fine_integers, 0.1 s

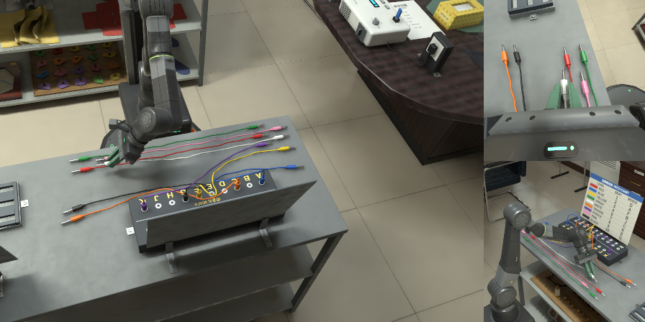R 471 -228 54, -7 -62 -78, -99 12 0, 14. Base. Camera 1375 -250 1232, -54 29 -79, 33 94 12
47071,-22798,5363,17074,-19264,5997,1367,0,0,0

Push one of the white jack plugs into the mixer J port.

46996,-22402,6893,16551,-20929,4661,0,-11,3,-1
